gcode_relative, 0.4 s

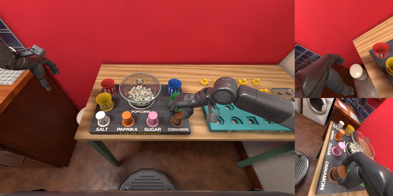R 360 -144 976, 0 0 -100, 39 92 0, 35, tips 15 21 124, 23 71 125, 6 70 125, -10 43 56, -22 41 51. L 452 400 1110, 0 -1 -100, -98 -17 0, 83, tips 15 2 125, 24 -95 125, 6 -96 125, -10 -40 66, -21 -39 59. Base. Head 0 52. Camera 67 1 1471, 62 0 -78, 0 -100 0

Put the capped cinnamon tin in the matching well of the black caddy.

T1 G91 G1 X-0.3 Y-0.5 Z6.2 A0.0 B0.0 C0.0 S39.6
T1 M100 (thumb) -1.0 -16.3 2.7
T1 M100 (index) 0.0 10.8 2.1
T1 M100 (middle) -0.3 9.1 2.1
T2 G91 G1 X16.3 Y0.1 Z37.3 A-10.6 B-4.1 C5.5 S62.8
T2 M100 (thumb) 0.1 -4.8 0.1
T2 M100 (index) 0.0 5.9 0.0
T2 M100 (middle) 0.5 6.0 0.0
